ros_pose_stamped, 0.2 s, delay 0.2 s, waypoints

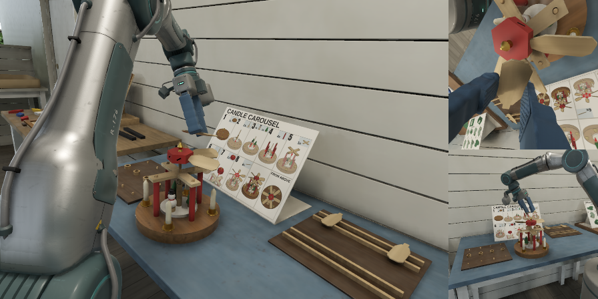R 541 147 252, -14 -46 -88, 93 23 -27, 34. Base. Camera -73 -248 442, 84 44 -31, 48 -87 7
pose: {position: {x: 0.5408, y: 0.1466, z: 0.2521}, orientation: {x: 0.575, y: 0.780, z: -0.233, w: 0.080}}
gripper: {position: 0.0342}
base: {forward: 0.0000, left: 0.0000, turn_left: 0.000}

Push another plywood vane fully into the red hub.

pose: {position: {x: 0.5054, y: 0.2526, z: 0.2521}, orientation: {x: 0.647, y: 0.711, z: -0.275, w: 0.012}}
gripper: {position: 0.0274}
base: {forward: -0.0001, left: -0.0001, turn_left: 0.000}
